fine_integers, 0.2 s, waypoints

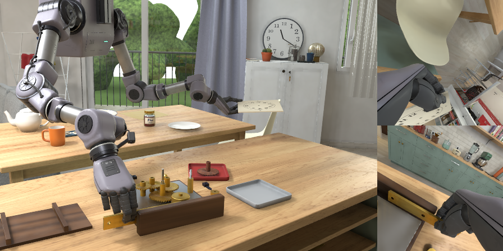R 485 -688 900, 10 9 -99, 67 -75 0, 0, tips 14 40 124, 21 54 125, 5 54 125, -11 40 63, -27 37 57. L 626 349 998, 86 46 22, -19 -11 97, 0, tips 15 -40 124, 21 -52 125, 5 -53 125, -11 -54 121, -29 -53 108. Base. Camera 797 -1425 1301, -22 95 -23, 97 24 2
48520,-68807,89988,-28845,-11020,-1997,0,1435,3992,12383,2105,5425,12534,500,5437,12507,-1139,4019,6262,-2705,3737,5666,62559,34905,99844,8099,13535,17024,0,1497,-4003,12367,2084,-5197,12508,500,-5312,12462,-1135,-5362,12126,-2940,-5328,10780,0,0,0

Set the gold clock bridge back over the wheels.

48412,-69002,91289,-28852,-11021,-2017,0,2106,7998,10011,1902,3298,11450,500,3354,11194,-1135,4020,6117,-2705,3737,5466,62600,34882,99901,8019,13531,16999,0,2616,-8816,8866,1786,-2316,10762,500,-3981,11762,-1136,-4669,11826,-3130,-5277,10741,4,5,0
